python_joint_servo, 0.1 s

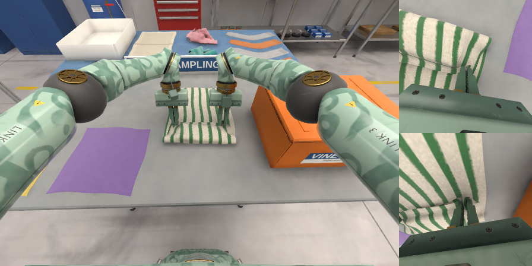R joints 95 -1 -114 31 -96 111 -7, 572 -89 20, -34 1 -94, -1 -100 -1, 9. L joints 95 1 -111 34 -100 111 -5, 571 94 21, -34 -2 -94, -2 100 -2, 3. Torso joints 291. Base. Head 0 52. Camera 161 0 470, 62 0 -78, 0 -100 0
right.servo_j([1.660, -0.020, -1.996, 0.538, -1.684, 1.944, -0.124])
right.gripper.move(0.009)
left.servo_j([1.657, 0.024, -1.935, 0.600, -1.740, 1.938, -0.087])
left.gripper.move(0.003)
torso.move(0.291)
base.move(0.000, 0.000, 0.000)
head.move(0.000, 0.900)

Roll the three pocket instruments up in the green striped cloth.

right.servo_j([1.661, -0.017, -1.997, 0.543, -1.686, 1.943, -0.121])
right.gripper.move(0.005)
left.servo_j([1.658, 0.024, -1.937, 0.600, -1.742, 1.939, -0.087])
left.gripper.move(0.000)
